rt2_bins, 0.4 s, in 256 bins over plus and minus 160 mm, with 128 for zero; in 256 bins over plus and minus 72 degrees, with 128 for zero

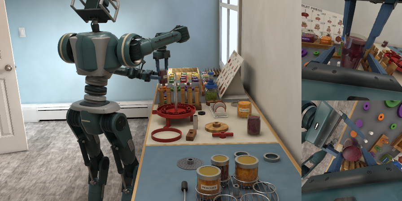R 497 -150 220, 0 0 -100, 92 -38 0, 59. L 496 -141 172, 25 -96 -9, -97 -25 0, 98. Base. Camera -1574 -1289 699, 82 49 -28, 50 -86 -5

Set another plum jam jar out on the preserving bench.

0 126 138 126 128 128 128 141 129 126 128 128 128 128 27 128 128 128
